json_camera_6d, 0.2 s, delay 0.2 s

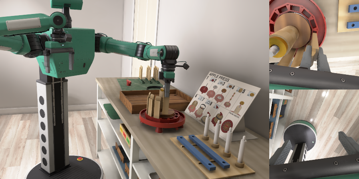R -334 -94 1112, -5 97 26, -64 17 -75, 110. L 161 24 1250, -4 97 25, 3 25 -97, 13. Base. Camera 530, 5 -97 -26
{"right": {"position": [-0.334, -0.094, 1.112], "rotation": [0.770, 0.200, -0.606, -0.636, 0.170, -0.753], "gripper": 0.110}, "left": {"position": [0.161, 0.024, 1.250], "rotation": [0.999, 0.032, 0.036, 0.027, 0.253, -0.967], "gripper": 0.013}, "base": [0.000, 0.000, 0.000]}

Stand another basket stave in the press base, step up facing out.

{"right": {"position": [-0.333, -0.094, 1.113], "rotation": [0.770, 0.200, -0.606, -0.636, 0.169, -0.753], "gripper": 0.110}, "left": {"position": [0.158, 0.037, 1.251], "rotation": [0.998, 0.027, 0.048, 0.040, 0.247, -0.968], "gripper": 0.000}, "base": [0.000, 0.000, 0.000]}
